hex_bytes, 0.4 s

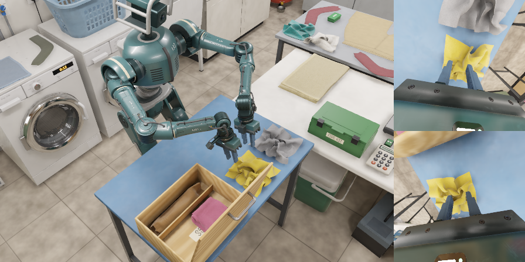R 113 1170 970, 22 97 -13, -70 25 66, 31. L 196 1172 1060, 15 97 -21, 71 -25 -66, 33. Base. Camera 2084, -3 72 70, 100 4 0

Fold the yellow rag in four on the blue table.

8838009A461886E800A1B9047909809FC8827B7A13800800800
